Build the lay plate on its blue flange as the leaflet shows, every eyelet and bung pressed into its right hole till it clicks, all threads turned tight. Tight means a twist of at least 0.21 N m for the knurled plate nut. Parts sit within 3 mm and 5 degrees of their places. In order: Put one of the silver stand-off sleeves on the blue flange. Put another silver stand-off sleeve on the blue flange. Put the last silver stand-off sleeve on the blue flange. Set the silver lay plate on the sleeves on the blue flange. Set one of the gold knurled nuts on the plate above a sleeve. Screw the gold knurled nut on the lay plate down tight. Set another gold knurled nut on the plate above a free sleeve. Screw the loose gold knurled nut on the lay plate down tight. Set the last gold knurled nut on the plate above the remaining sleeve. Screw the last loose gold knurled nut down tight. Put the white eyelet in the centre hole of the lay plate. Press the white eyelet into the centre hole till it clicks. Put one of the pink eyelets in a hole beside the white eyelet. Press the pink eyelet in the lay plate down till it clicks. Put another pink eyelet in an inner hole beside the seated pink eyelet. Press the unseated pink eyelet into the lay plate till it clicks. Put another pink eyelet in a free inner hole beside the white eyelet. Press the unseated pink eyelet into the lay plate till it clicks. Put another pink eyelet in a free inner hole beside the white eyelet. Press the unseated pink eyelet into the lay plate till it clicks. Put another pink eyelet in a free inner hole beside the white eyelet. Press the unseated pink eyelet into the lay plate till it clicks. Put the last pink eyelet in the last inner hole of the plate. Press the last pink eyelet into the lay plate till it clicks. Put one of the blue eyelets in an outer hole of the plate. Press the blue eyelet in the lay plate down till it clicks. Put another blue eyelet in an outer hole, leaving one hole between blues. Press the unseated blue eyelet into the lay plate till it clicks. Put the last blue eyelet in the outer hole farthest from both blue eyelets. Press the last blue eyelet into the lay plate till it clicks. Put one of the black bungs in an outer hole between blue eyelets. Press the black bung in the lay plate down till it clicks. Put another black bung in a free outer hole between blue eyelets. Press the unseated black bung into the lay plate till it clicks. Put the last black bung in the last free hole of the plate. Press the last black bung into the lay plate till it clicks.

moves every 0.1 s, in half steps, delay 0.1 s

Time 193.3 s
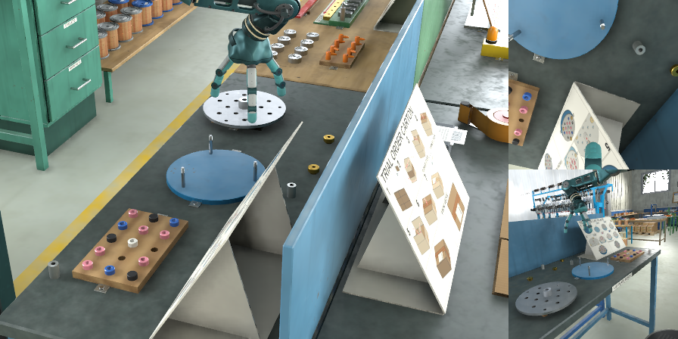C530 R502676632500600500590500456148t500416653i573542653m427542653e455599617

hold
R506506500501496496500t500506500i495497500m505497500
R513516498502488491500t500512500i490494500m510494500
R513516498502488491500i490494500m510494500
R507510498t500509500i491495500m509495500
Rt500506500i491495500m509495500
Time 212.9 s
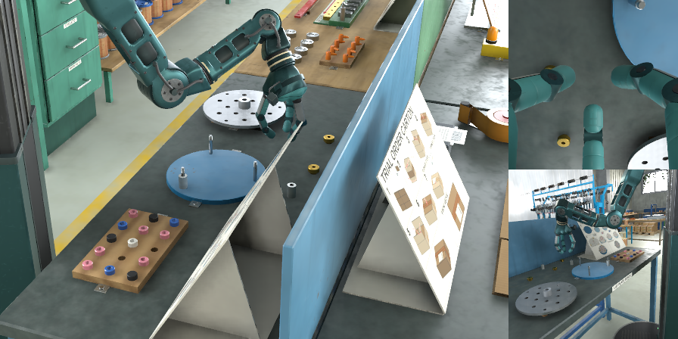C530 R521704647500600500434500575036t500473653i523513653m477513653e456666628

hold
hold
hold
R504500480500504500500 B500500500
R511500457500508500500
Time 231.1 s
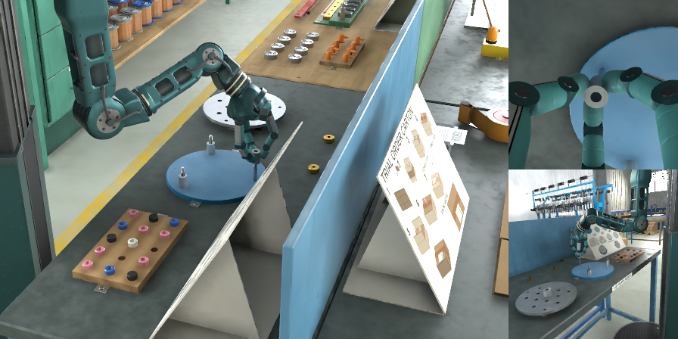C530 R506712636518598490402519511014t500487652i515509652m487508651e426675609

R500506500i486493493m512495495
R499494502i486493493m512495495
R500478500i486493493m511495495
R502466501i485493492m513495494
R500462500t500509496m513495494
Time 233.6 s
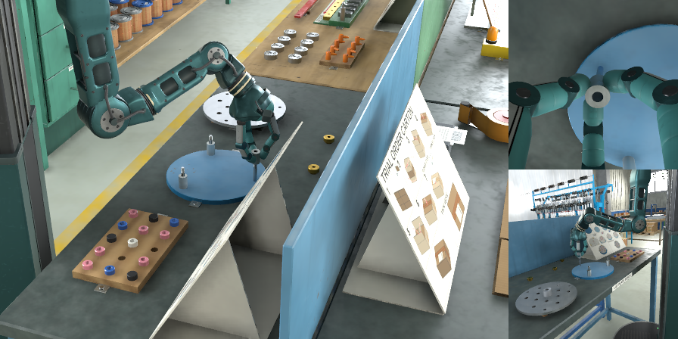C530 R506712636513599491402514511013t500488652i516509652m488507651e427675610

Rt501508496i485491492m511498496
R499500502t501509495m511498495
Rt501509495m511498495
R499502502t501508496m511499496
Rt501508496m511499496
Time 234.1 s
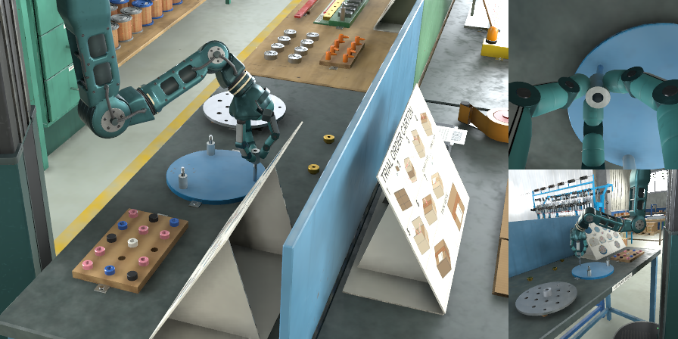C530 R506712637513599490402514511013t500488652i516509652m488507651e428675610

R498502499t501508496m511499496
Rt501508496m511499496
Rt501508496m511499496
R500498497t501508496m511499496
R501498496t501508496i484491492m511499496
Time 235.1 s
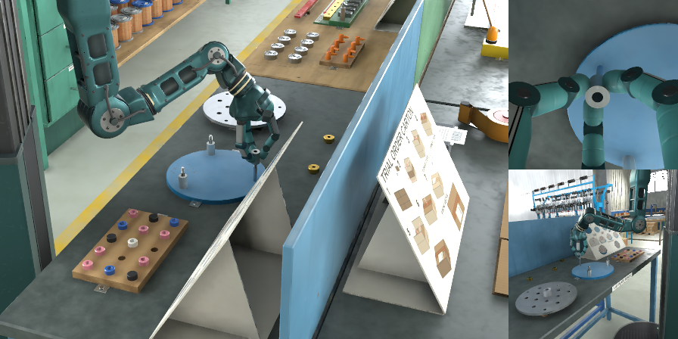C530 R506712636513599491402514511013t500488652i516509652m487507651e427675610

R500500500t501508496m511500496
R500504500t501508496m511500496
R501508498t501508496m511500496
Rt501508496m511500496
Rt501508496i485491491m511500496
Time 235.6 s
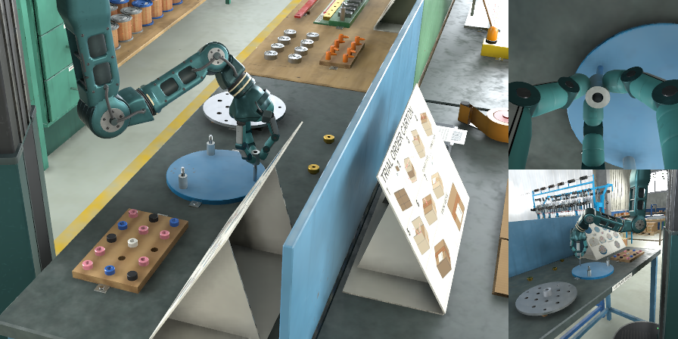C530 R506713637513599491402514511013t500488652i516509652m487507651e427675610

R498502499t501508496i485491491m511500496
Rt501508496i485490491m511500496
R500504497t501508496m511500496
R501514498t501508496m511500496
R501528498t501508496m511500496
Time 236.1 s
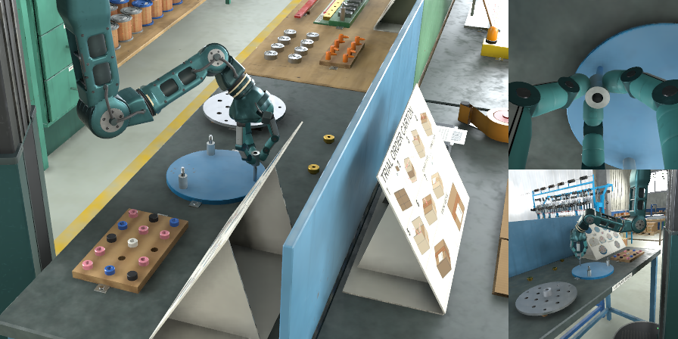C530 R506714637513599491402514511013t500488652i516509652m487507651e427675609

R500536497t501508496m511500496
R500540497t501508496m511500496
R500536497t501508496m511500496
R500530497t501508496i485491492m511500496
R500518497t501508496i485491492m511500496
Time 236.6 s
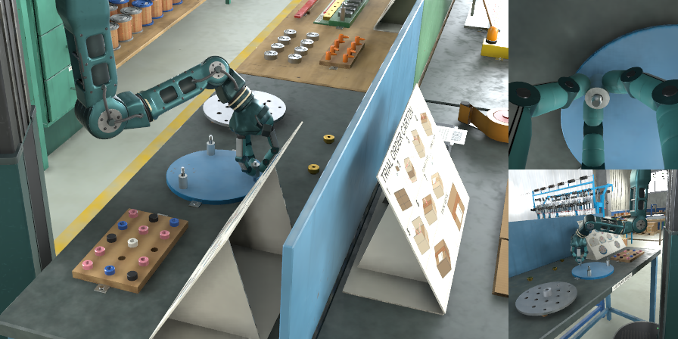C530 R506722637513599491402514511013t500488652i515509651m487508651e426675609

Rt501508496i485491492m511500496
Rt501508496i485491492m511500496
Rt501508496i485491492m511500496
Rt501506497i489493494m508499497
Rt500502499i496497498m503500499
R500498497t500499500i501500500m499500500
Rt500499500i501501500m499501500
R501496498t500498500i502501500m499501500
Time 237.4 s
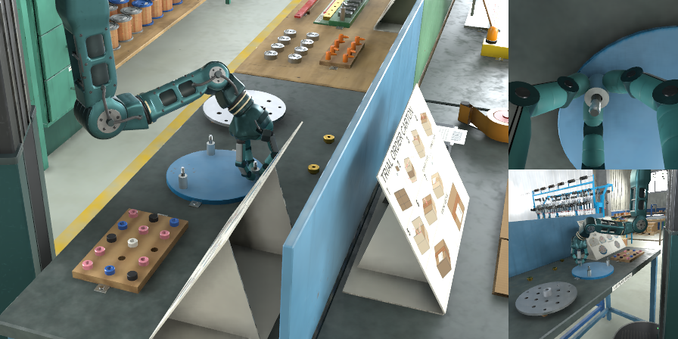C530 R506724637513599491402514511015t500487652i516509652m486508652e426675609

R500480500t500498500i502501500m499501500
R500458500t500493499i505503500m496502499
R500436500t500487500i510506501m489506500
R500424500t500485500i511506500m488507500
R500426500i507504501m492505501
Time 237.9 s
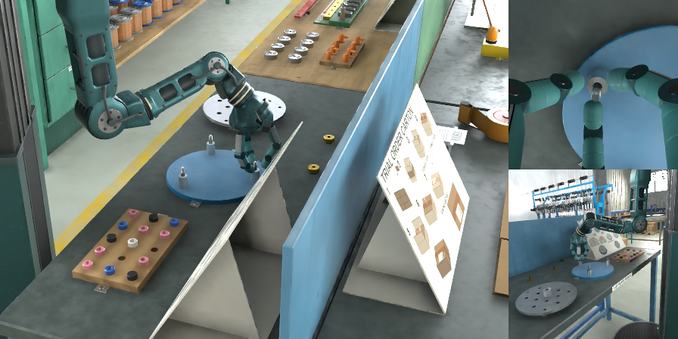C530 R506717636513599490402514511028t500480652i521512652m481511652e426675609

R500440500i502501500
R500466500
R500488500
hold
hold
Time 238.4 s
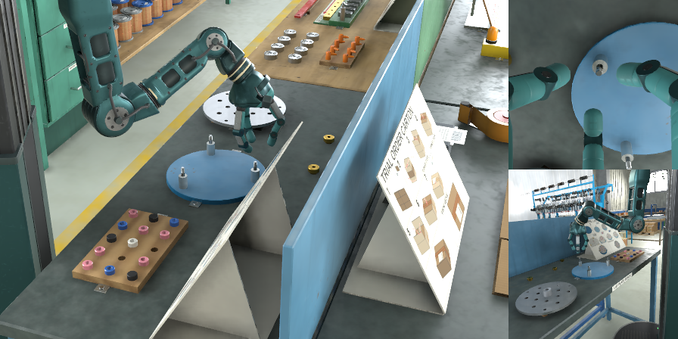C530 R506704636513599491402514511046t500469652i527516652m473516652e429674611

hold
B493500497
B480500492
B465500486
B453501481
B444501477
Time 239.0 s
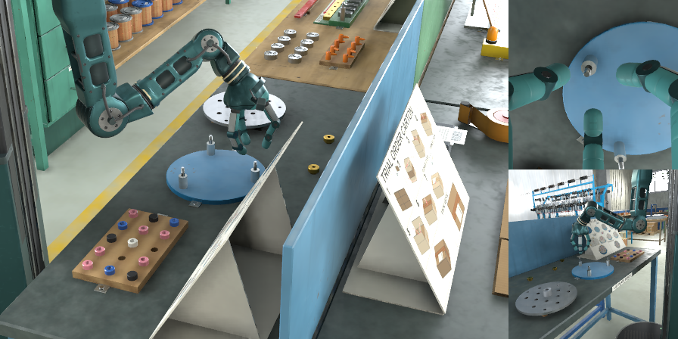C530 R501705634512599490402513513046t500469652i527516652m473516652e422674610

B437501476
B435501476
B436502475
B441501476
B450501481
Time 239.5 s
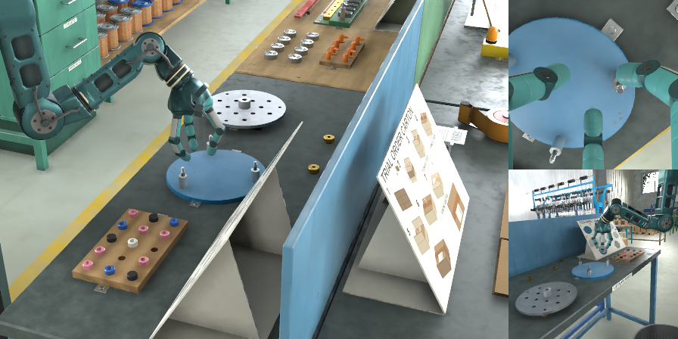C530 R470704624512599489403514521046t500469652i527516652m473516652e391674607

B462501486
B475501490
hold
B500500505
B506500515
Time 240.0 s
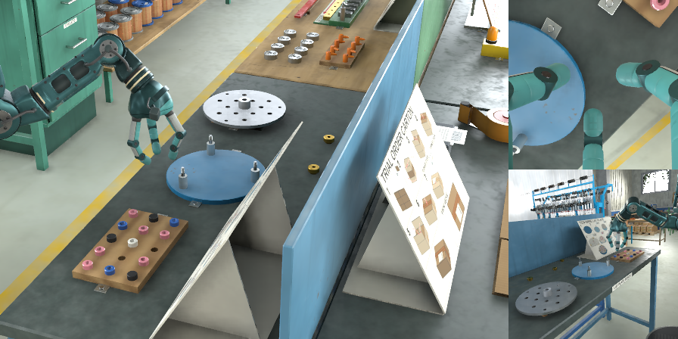C530 R452704620512599489405515526046t500469652i527516652m473516652e374674606

B509500526
B512501537
R497498503 B516501546
B519501554
B522501561
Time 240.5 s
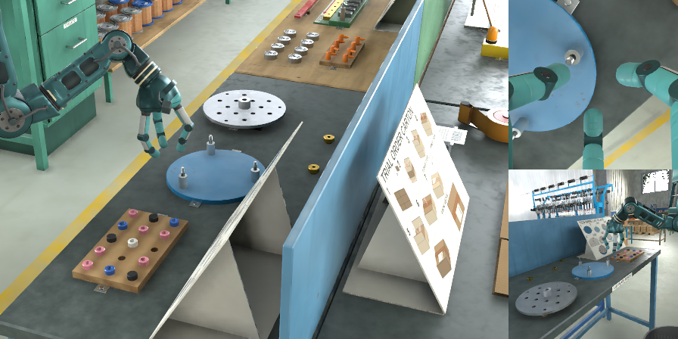C530 R456704630513599490402514516046t500469652i527516652m473516652e379674609

B524502569
R502502501 B526502575
B527502579
B528502581
B529503584
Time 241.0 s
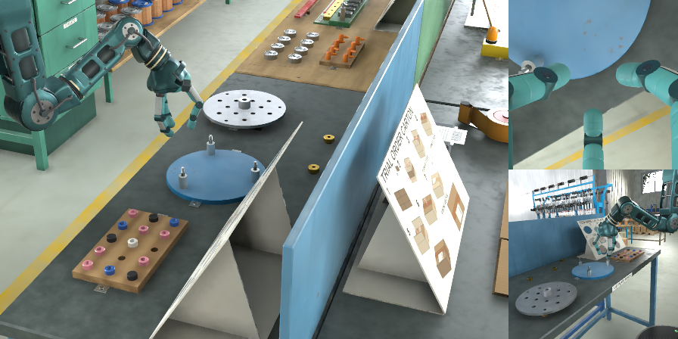C530 R459704657515599493401514491046t500469652i527516652m473516652e389674617

B529503584
B528503582
B528503578
B527502575
B525502569
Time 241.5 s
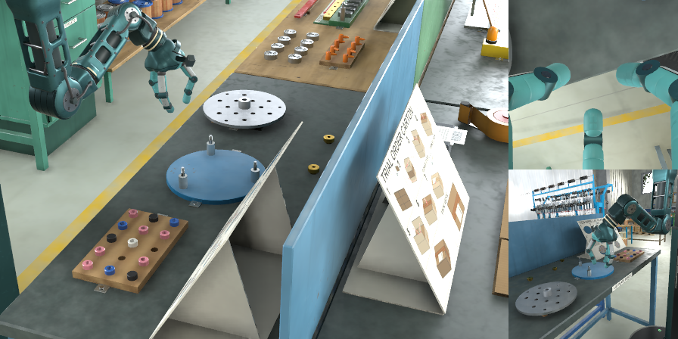C530 R453704690516599498408514462046t500469652i527516652m473516652e399674630

B522502564
B519502557
B516502548
B513501538
R500498497 B510501529
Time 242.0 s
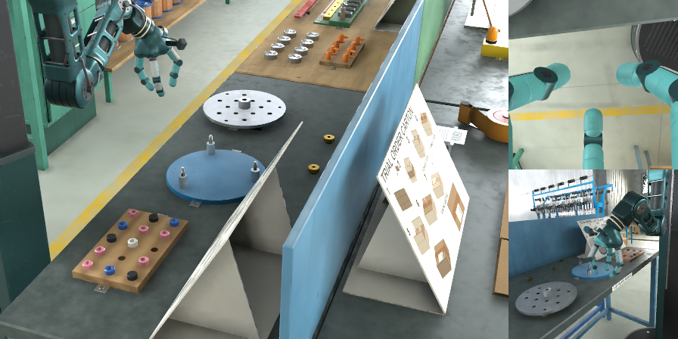C530 R443704711516599501419514443046t500469652i527516652m473516652e403674641

B506501519
R501500498
R501500498
hold
hold
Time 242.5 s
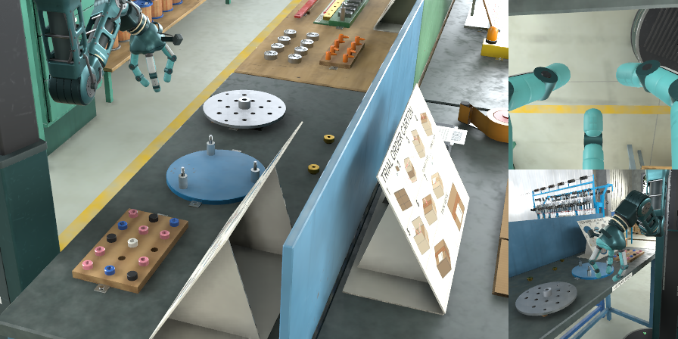C530 R440704716516599502422514439046t500469652i527516652m473516652e404674644

hold
hold
hold
hold
hold
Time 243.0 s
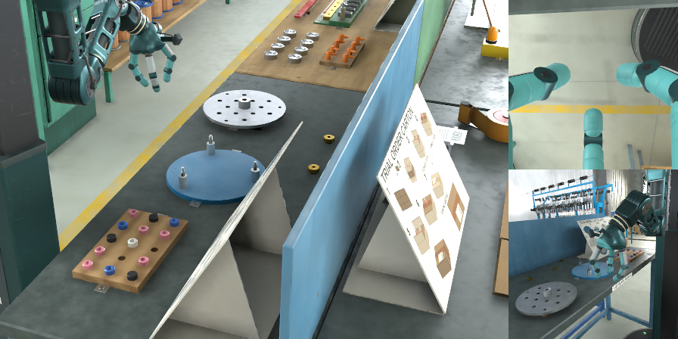C530 R440704716516599502422514438046t500469652i527516652m473516652e404674644

R517500502 B500500500
R539500507502504501500
R566500512502514504500
R586500517502526507500
R599500517502532510500
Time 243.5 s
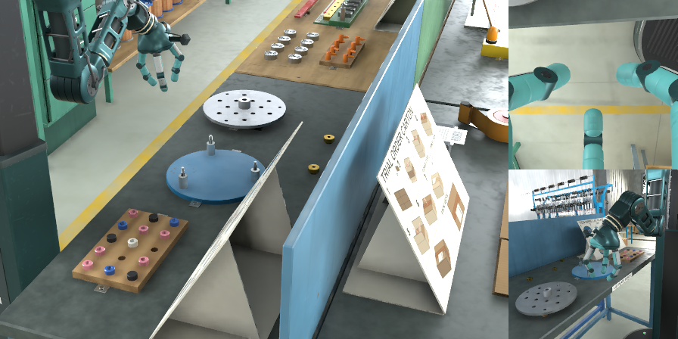C530 R447704717515599502420513442046t500469652i527516652m473516652e406674648

R602500517502534510500
R602498517502534510500
R602498517502532510500
R602502517501532508500
R601506518499532507500
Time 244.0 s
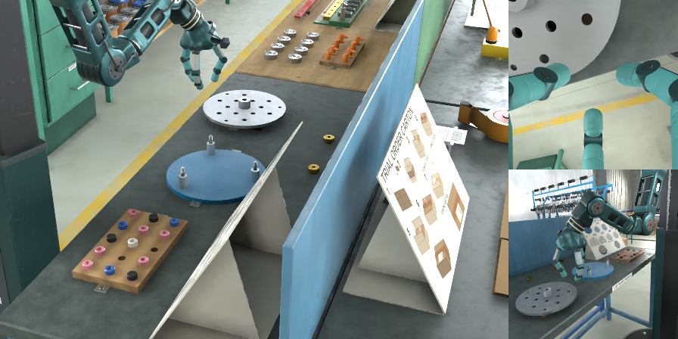C530 R473704722505600501406505468046t500469652i527516652m473516652e419669663

R596512517500528506500
R590518515500520506500
R566526509500510503500
R537528506
R511522502
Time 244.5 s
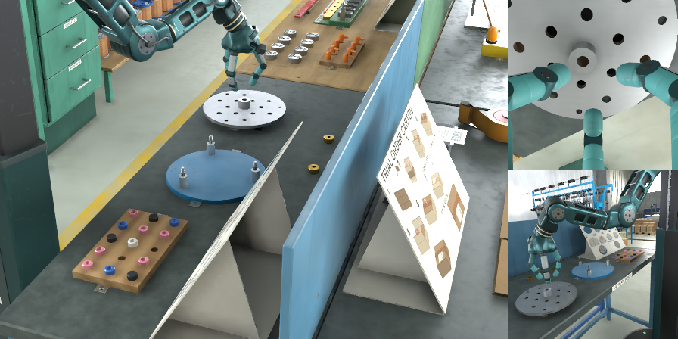C530 R496708726499600500401499488046t500469652i527516652m473516652e435659675

R502508501
hold
hold
R500514500
R502528501
